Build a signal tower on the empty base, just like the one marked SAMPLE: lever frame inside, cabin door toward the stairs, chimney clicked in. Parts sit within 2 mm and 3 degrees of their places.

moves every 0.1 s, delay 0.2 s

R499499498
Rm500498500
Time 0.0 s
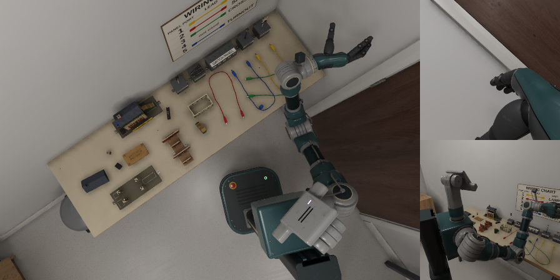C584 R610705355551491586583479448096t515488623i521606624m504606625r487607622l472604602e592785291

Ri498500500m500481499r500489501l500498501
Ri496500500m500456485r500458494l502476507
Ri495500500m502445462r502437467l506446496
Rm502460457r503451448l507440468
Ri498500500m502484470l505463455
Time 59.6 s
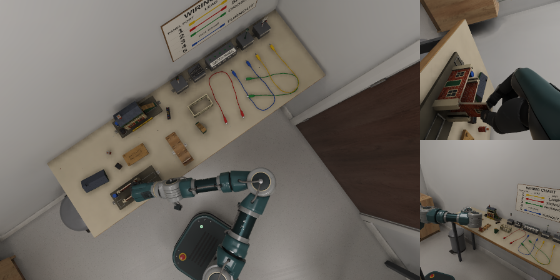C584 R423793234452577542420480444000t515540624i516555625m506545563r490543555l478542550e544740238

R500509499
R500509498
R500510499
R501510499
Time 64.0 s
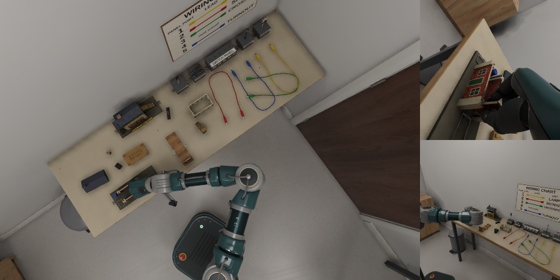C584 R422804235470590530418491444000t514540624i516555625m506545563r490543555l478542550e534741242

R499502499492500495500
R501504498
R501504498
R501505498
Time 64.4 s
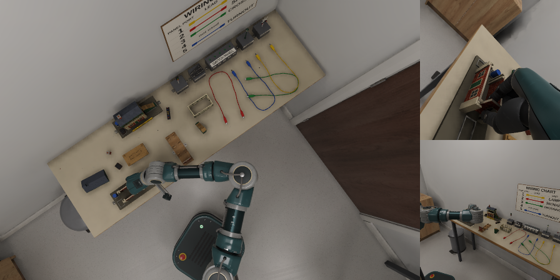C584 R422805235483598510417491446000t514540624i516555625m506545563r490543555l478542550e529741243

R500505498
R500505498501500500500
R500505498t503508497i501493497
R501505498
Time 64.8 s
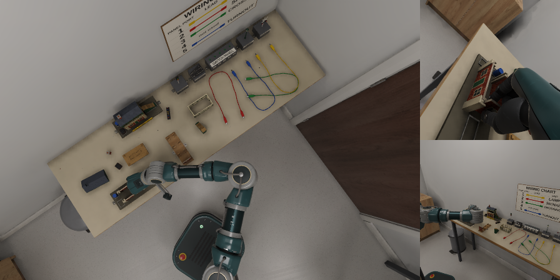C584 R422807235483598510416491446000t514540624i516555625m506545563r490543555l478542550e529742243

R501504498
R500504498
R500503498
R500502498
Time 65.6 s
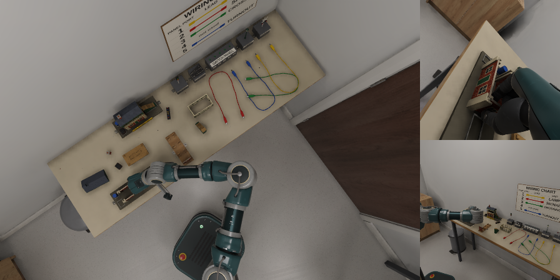C584 R422810235483598511416492446000t514540624i516555625m506545563r490543555l478542550e528743243

Rt500499500i500501500
Rt500499500
Rt500499500i500502500
Rt500498500i499502500
Rt500496500i499504500
Ri500503500
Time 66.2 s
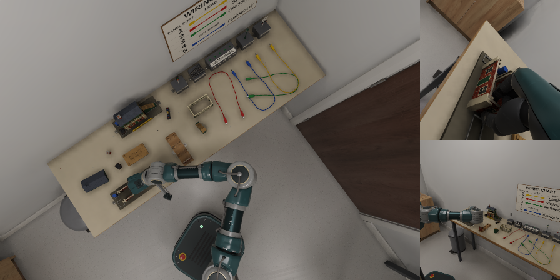C584 R422810235483598510416492446000t514538624i516557625m506545563r490543555l478542550e528743243

Rt501496500m500501503r500499502l500499501
Ri500502500m500500505r500498506l501498505
Rt501498500m500499504r500499504l501497505
Rm500498507r500499507l501499505
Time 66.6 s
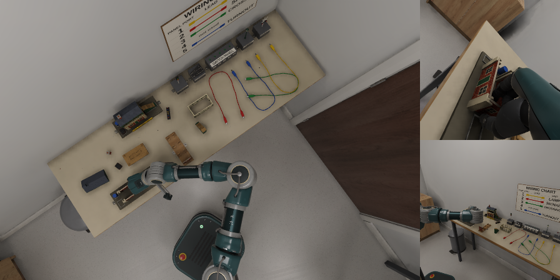C584 R422810235483598510416492446004t514534624i516560625m507545565r490542557l478541551e528743243

Rl500500503
Rm500500505r500499505l500500503
Rr500500502
Rt500497500i499502500m499501503
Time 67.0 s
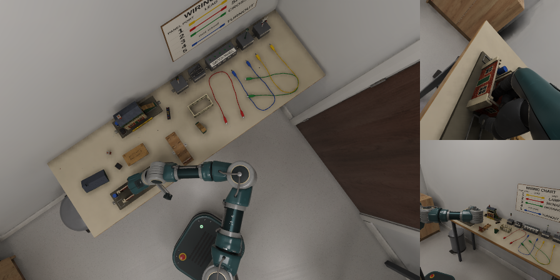C584 R422810235483598510416492446004t515533624i516561625m507543571r490540564l478540557e528743243

R501495499m499500503l501500501
R501488499m499500504e503493500
R500477499500501501500m500500502
R501468499501502501500m500500499
R507469501502506501500
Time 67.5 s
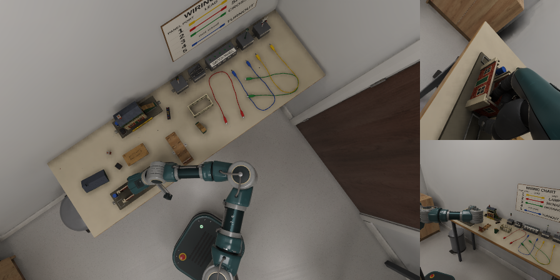C584 R423808235483598510416492446008t515530624i515563625m506543575r490540566l479539559e528741243

R513476504503512502500
R518485506504516503500
R519492506504518503500
R519496506505518502500
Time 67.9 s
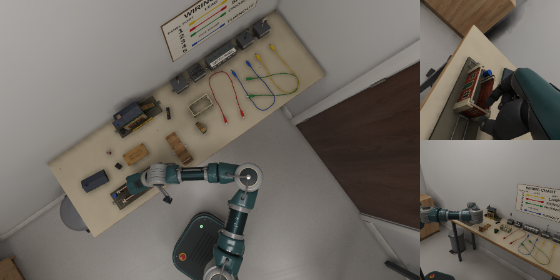C584 R425797236482597514412491453008t515530624i515563625m506543574r490540566l479539559e535738241

R518498506505518502500
R518499507505518502500
R518500507505518501500
R518499506505518501500
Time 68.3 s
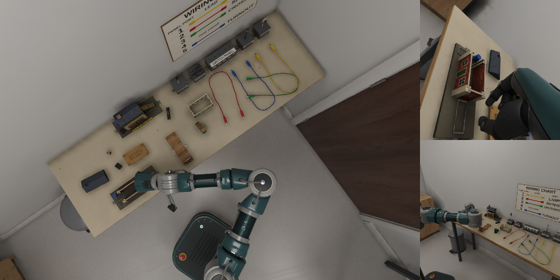C584 R433794240484595525403490477008t515530624i515563625m506543574r490540566l479539559e545738237

R518499506506518501500
R519499507506518500500
R518499507506518500500
R517499507506519500500
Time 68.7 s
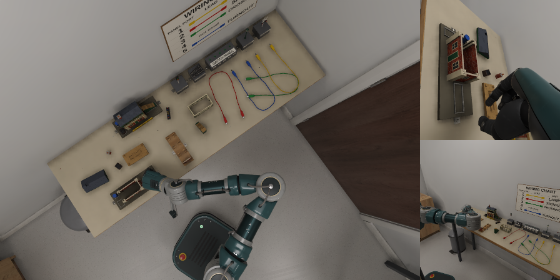C584 R441794244489593535401488502008t515530624i515563625m506543574r490540566l479539559e551738234

R517500507506519499500
R517500507505518499500
R518499507505518498500
R518499508506518498500
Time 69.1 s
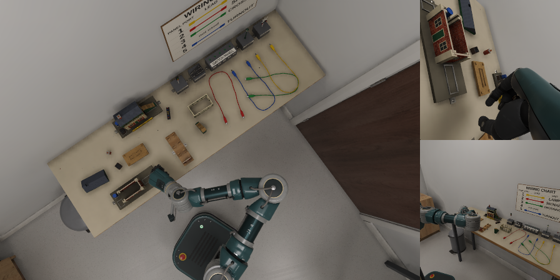C584 R449794248500590544405487527008t515530624i515563625m506543574r490540566l479539559e553738233

R517499508506518498500
R517499507505518498500
R517499507505518497500
R517500507505517496500
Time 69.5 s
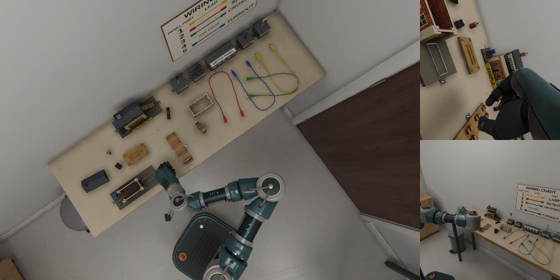C584 R457794252514586549414485550008t515530624i515563625m506543574r490540566l479539559e551738234

R516501508505517496500
R514502507504516497500
R512503506503514497500
R511505505503511497500
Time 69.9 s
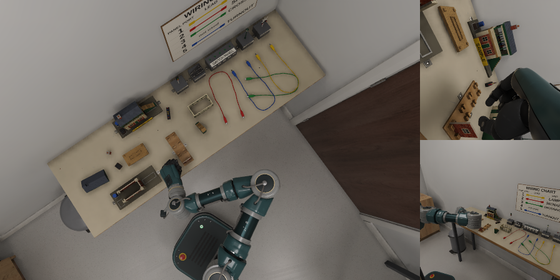C584 R464794255529582549429485569008t515530624i515563625m506543574r490540566l479539559e546739236

R509506504503509498500
R507508502502507498500
R504509501501505499500
R502507500
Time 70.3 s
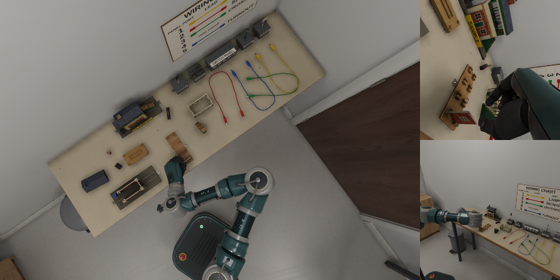C584 R469795258539580546440484578008t515530624i515563625m506543574r490540566l479539559e542740238

R501503499
hold
hold
R502504500
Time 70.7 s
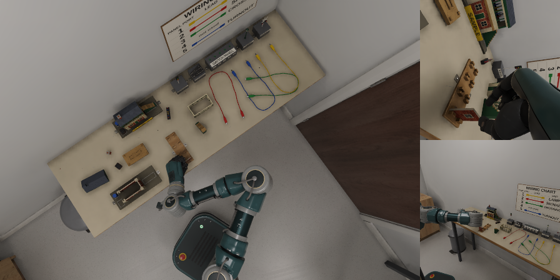C584 R470799258542579545445483582008t515530624i515563625m506543574r490540566l479539559e541741239

R504508501
R506511502501500500500
R505510502t500502500i500499500
R504509502
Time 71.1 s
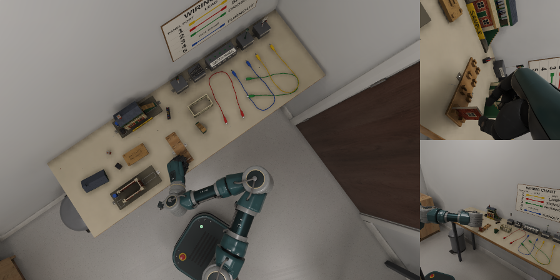C584 R471801259542579545444483582008t515530624i515563625m506543574r490540566l479539559e541741239

R502506501500500501500t501506499i501495499m500500498r500500498l500500499
R501503499t500502500i500498500m501500500r500499500l500500501
Rt500502500i500498500r499500500l499500500
Rt500499501i500501501m500500501r500500501l500500501
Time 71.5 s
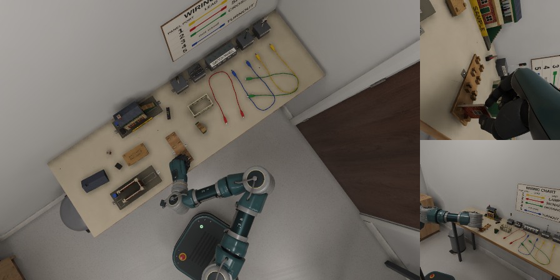C584 R473805260542579545445483581003t515533624i516560625m506543573r490540565l479539559e542742238

Rt500501500i500499500
Rt501506498i501494498m499500498r500500498l501500498
Rt500504500i500496500m500500501r500500501l501500500
Rm500500501r500500501
Ri500499501l500500501
